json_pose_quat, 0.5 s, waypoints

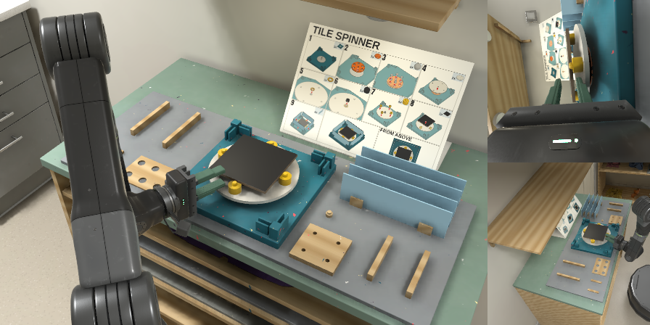R 502 128 92, 93 -37 -5, -4 2 -100, 29. Base. Camera -214 -396 888, 64 41 -65, 53 -85 -1
{"arm": {"position": [0.502, 0.128, 0.092], "rotation": [0.386, -0.405, 0.600, -0.572], "gripper": 0.029}, "base": [0.000, 0.000, 0.000]}

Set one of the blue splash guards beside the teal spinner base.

{"arm": {"position": [0.492, 0.130, 0.092], "rotation": [0.387, -0.403, 0.600, -0.573]}}
